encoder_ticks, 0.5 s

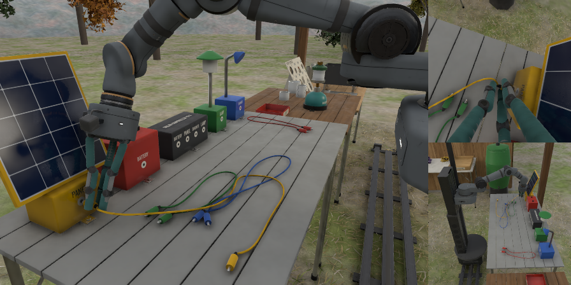R joints 5 -22 66 66 20 52 10, 670 246 850, 1 41 -91, 51 79 36, 16. Torso joints 789. Base. Camera 215 625 1195, 42 -83 -36, -89 -45 0
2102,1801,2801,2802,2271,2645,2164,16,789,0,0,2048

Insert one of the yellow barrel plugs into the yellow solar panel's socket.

2081,1836,2834,2723,2234,2695,2170,0,789,0,0,2048
